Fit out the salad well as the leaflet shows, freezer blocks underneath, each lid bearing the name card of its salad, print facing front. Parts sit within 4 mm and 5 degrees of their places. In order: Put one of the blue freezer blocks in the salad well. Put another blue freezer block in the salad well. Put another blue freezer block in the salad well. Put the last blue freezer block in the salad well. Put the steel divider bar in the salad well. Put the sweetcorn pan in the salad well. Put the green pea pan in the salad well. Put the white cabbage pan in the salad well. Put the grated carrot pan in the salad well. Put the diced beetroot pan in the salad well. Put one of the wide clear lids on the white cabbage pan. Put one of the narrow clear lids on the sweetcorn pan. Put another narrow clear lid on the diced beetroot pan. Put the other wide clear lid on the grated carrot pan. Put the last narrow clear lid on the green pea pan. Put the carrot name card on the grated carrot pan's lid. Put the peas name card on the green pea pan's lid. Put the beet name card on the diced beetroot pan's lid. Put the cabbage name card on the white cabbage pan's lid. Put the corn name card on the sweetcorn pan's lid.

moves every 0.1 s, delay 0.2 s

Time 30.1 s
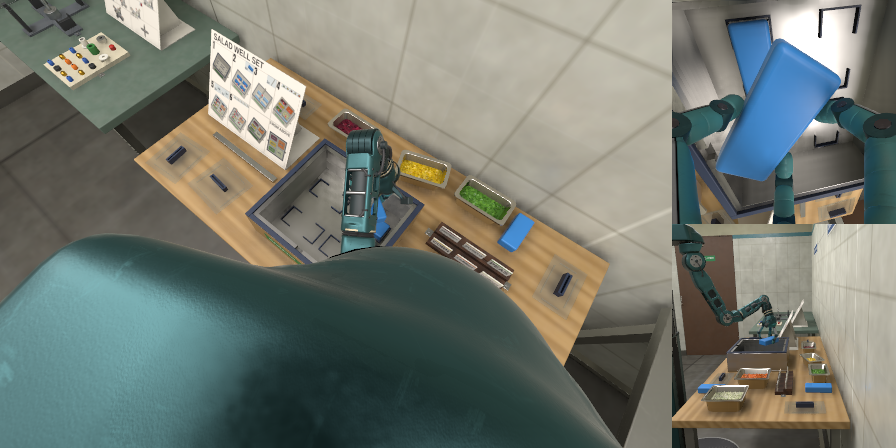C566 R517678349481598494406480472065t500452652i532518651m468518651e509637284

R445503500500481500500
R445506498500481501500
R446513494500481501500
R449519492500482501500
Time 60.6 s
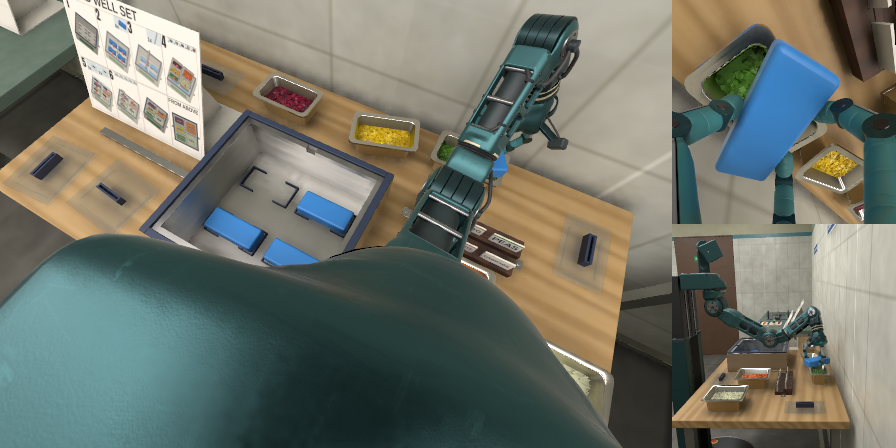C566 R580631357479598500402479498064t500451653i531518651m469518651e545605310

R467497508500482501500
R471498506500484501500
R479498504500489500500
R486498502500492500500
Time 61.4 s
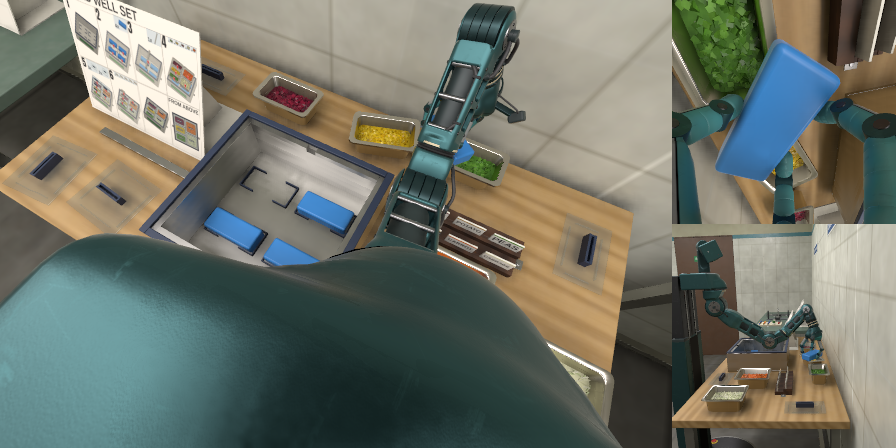C566 R560629362481598491410479461064t500451653i531518651m469518651e534609312

B498500497
B491500486
B480501470
R500498497 B469501451
B460503435
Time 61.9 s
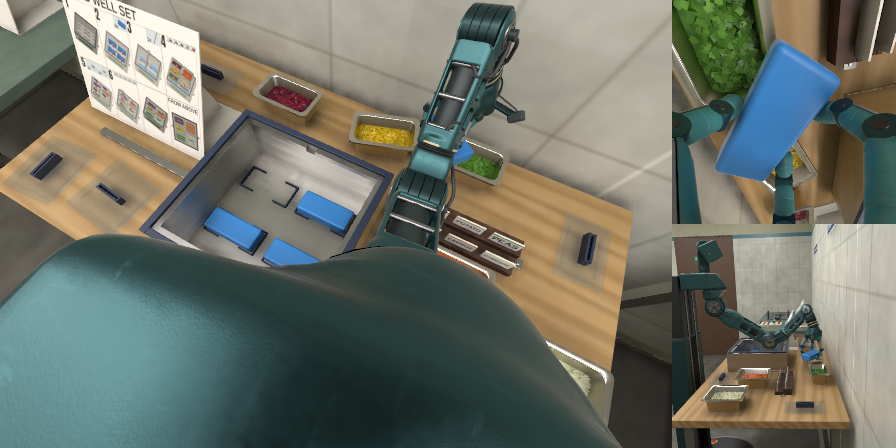C566 R560629362481598491410479461064t500451653i531518651m469518651e533609312

R501497496 B453504425
B449504419
B447505419
B448505420
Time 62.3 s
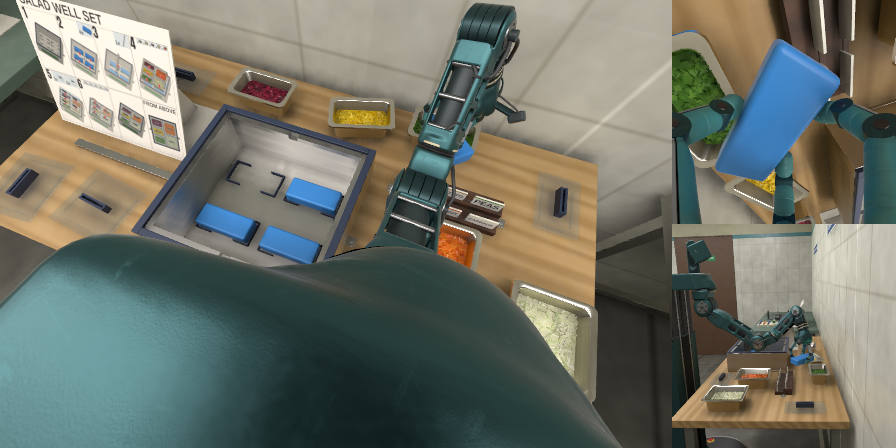C566 R560629362481598491410479461064t500451653i531518651m469518651e534609312

B451504426
B458504438
B466503449
B476502465
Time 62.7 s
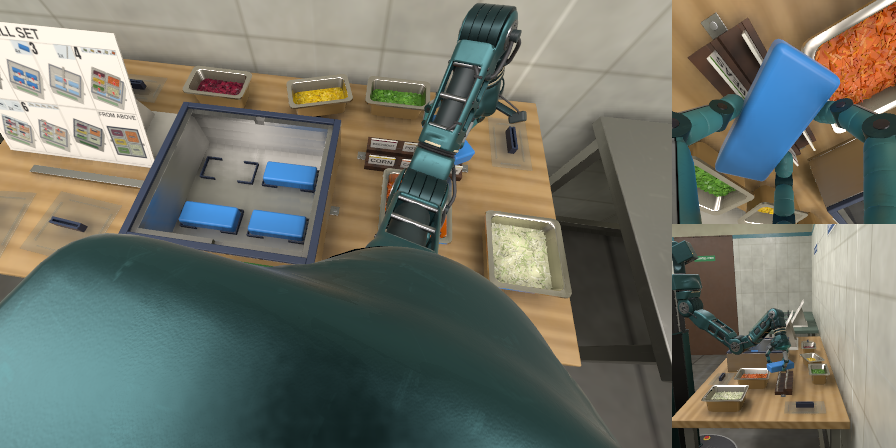C566 R560629362481598492410479461064t500451653i531518651m469518651e534609313

R499501503 B487502484
hold
R499501503
hold
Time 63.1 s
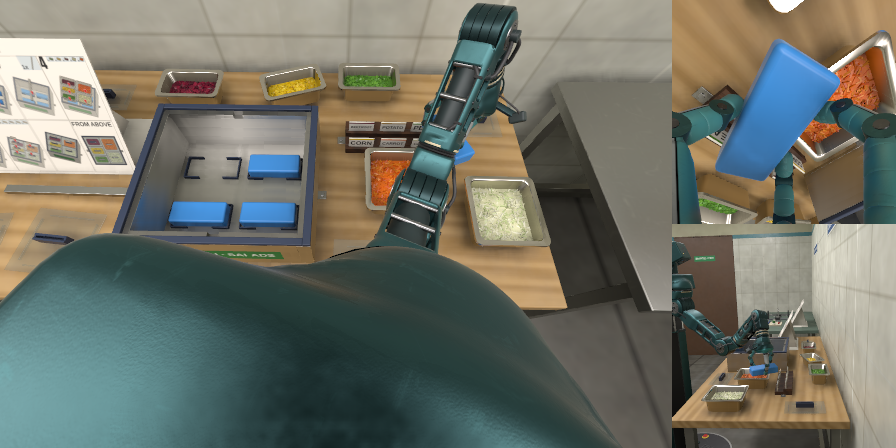C566 R560629363481598492410479461064t500451653i531518651m469518651e534609313

hold
hold
R500490504 B500500500
R498482512500498500500
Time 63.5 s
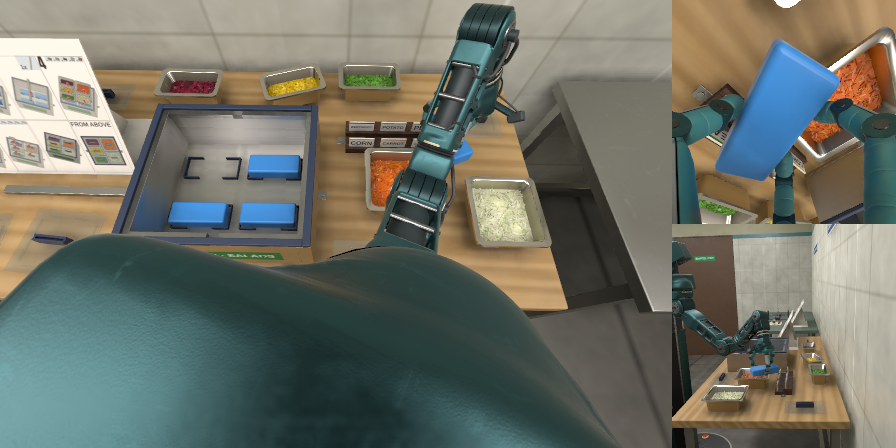C566 R560629362481598491410479461064t500451653i531518651m469518651e534609312

R485478522500495500500
R470480526500492500500
R456485527500489500500
R449491524501487500500
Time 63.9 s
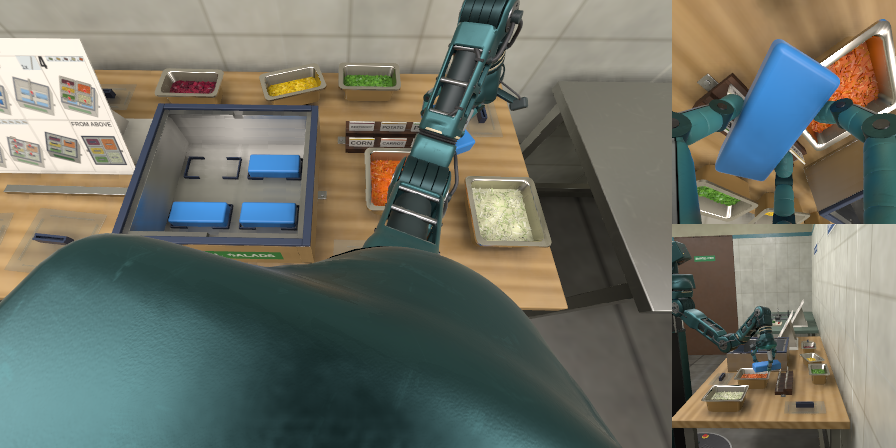C566 R558624367481598491412479458064t500451653i531518651m469518651e533604316

R446496520501487500500
R445498517501487500500
R444498515500487500500
R443498512500487500500
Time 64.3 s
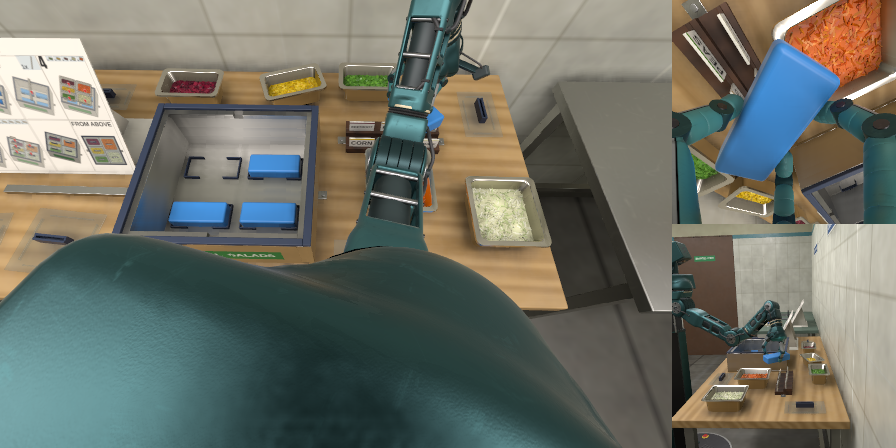C566 R539620377483598488420479444064t500451653i531518651m469518651e523599322

R443498509500488500500
R442498507501488500500
R443498505501487500500
R442497502500487500500
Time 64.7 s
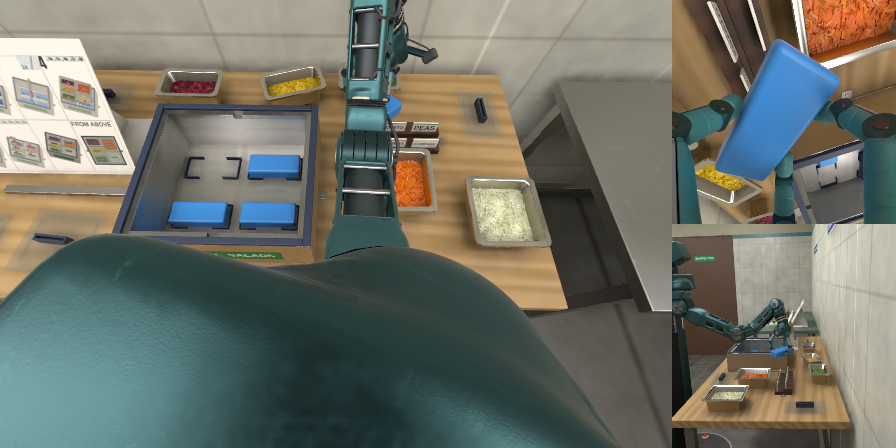C566 R515620382486598485431479430064t500451653i531518651m469518651e509598325

R442497499500487500500
R442497497500488500500
R442498494500488501500
R443498492500488501500
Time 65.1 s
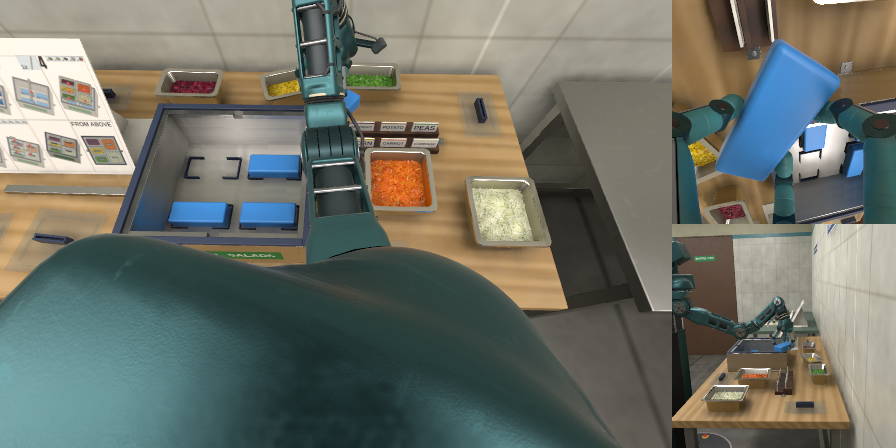C566 R492619383489598483445479419064t500451653i531518651m469518651e495596325

R443499489501487501500
R443499487501487500500
R445501484500488500500
R445502482500488500500
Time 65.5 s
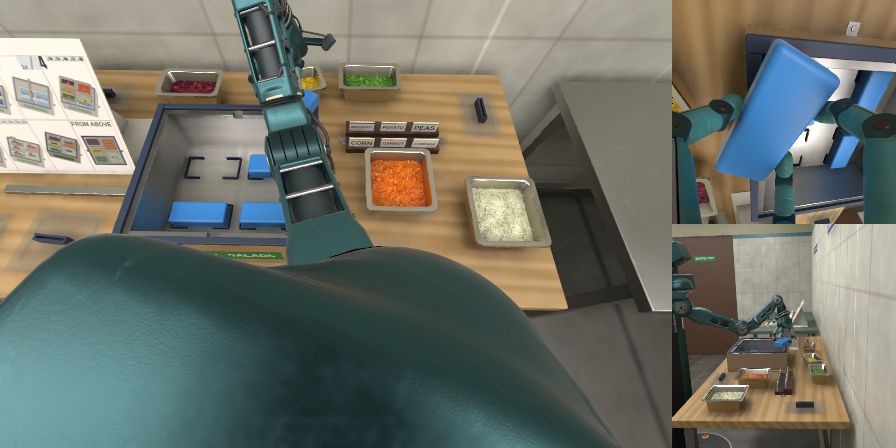C566 R468619380492598481460479411064t500451653i531518651m469518651e482595323

R447505480500488501500
R447508478500488501500
R450514476500488500500
R452519475500489500500
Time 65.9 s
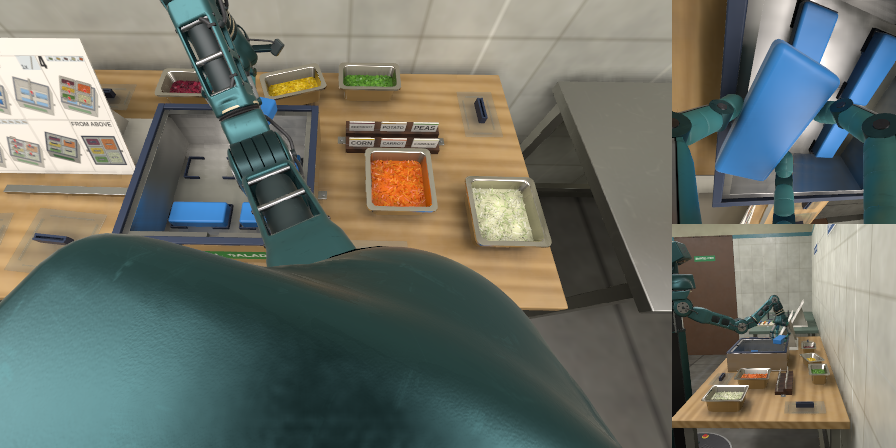C566 R446620373495598480477479405064t500451653i531518651m469518651e470594318

R458528476500490500500
R465535479500491501500
R477541485500494501500
R487542491501497501500
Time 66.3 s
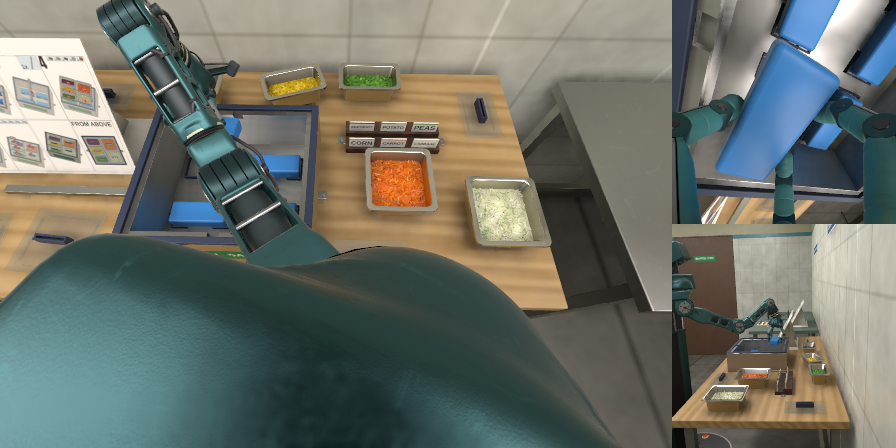C566 R426628364499598479492479403064t500451653i531518651m469518651e460597310

R495535496
R499524499
R501510500500500500500
R501503500
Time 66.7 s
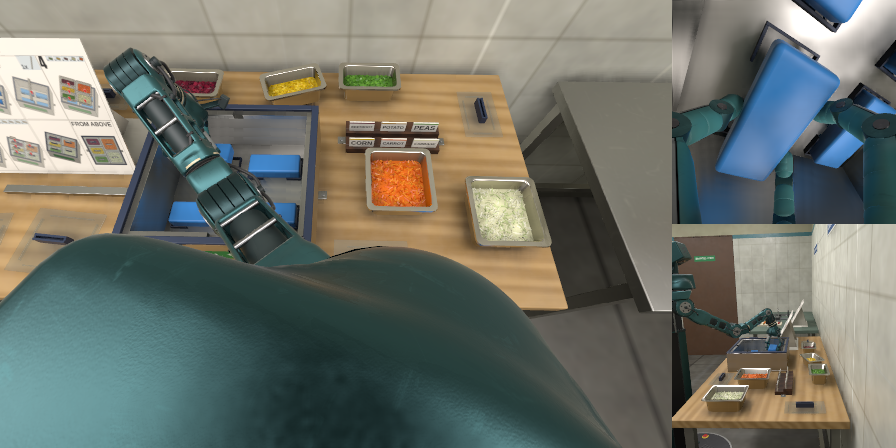C566 R419644359500598479498479402064t500451653i531518651m469518651e459604305

hold
R500499500
R500499500
R500502500498500501500
R500505501497500503500
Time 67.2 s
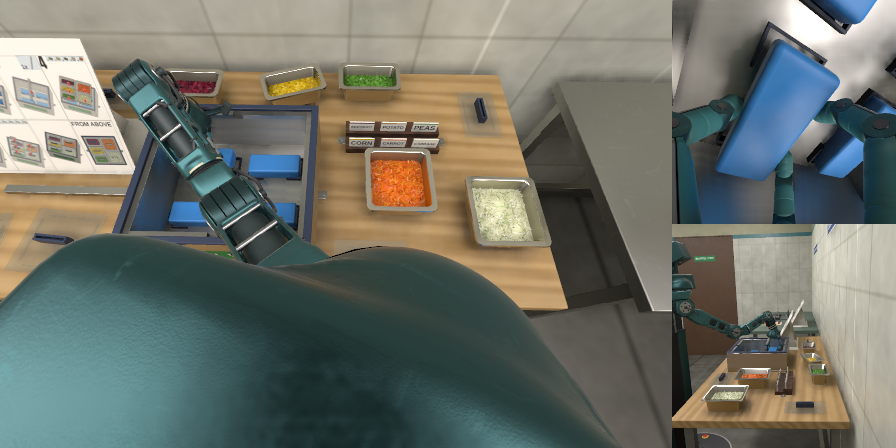C566 R419647359500598479498479402064t500451653i531518651m469518651e459605304

R501507501
R500506500499500501500
R500504500
R500501500
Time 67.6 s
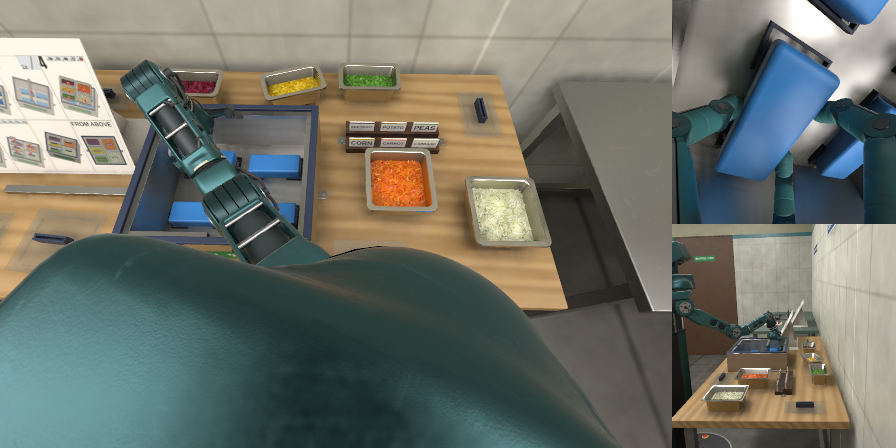C566 R419650359497597476499476403064t500451653i531518651m469518651e460604305

R502501502
R504501503501500499500
R503502502503500498500
R501503499504500498500
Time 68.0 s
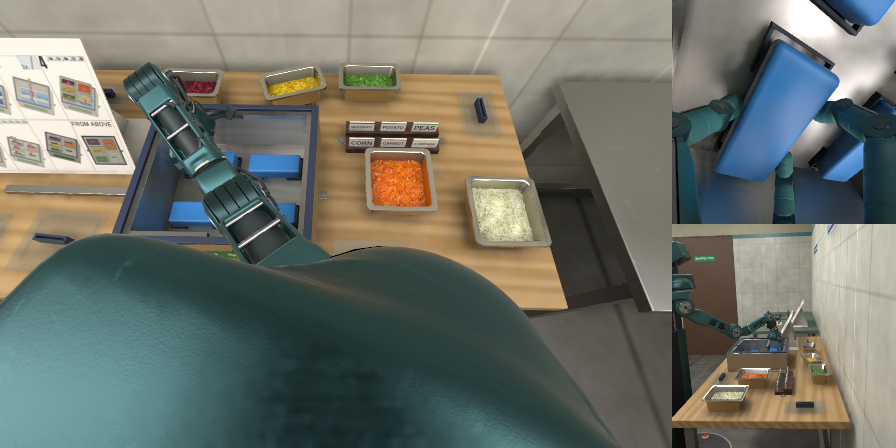C566 R419651360497597476499476403064t500451653i531518651m469518651e461604306

R499505498504500498500
R498506498503500499500
R498504498
R500501499501500500500
